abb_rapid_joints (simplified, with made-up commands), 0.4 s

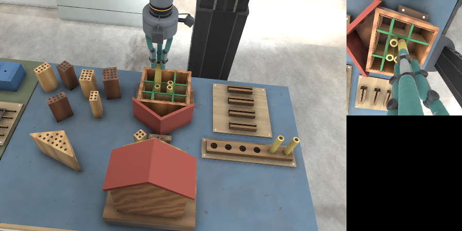R joints 49 -27 35 106 -13 45 -2, 503 -258 1008, -1 -1 -100, -50 -86 1, 19. Torso joints 872. Base. Camera 1177 -196 1666, -58 0 -81, -8 100 6
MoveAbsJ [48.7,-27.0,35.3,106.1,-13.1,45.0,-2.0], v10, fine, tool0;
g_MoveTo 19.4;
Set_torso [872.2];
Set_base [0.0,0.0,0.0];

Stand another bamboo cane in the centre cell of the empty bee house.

MoveAbsJ [48.9,-27.1,41.3,107.7,-10.8,35.8,0.7], v150, fine, tool0;
g_MoveTo 9.6;
Set_base [0.0,0.1,0.0];
